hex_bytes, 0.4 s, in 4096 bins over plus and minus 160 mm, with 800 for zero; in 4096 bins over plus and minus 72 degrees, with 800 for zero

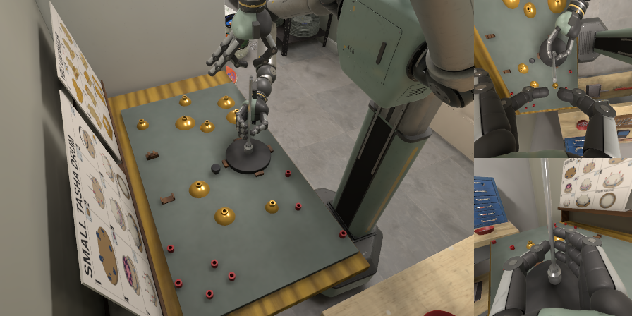R 37 673 727, -21 -3 -98, -98 -1 21, 4, tips 0 -13 145, 23 10 146, 0 9 146, -23 9 146. L 34 444 718, 0 100 0, 98 0 17, 11, tips 0 16 129, 23 -100 131, 0 -13 131, -23 -100 131. Base. Camera 1680, 0 74 67, 100 0 0

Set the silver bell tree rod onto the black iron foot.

800800800800800800FFF8007BB81C80080080080081580880080D80A7FE802847800800800E8D800800800800800800800800800800800800800800800
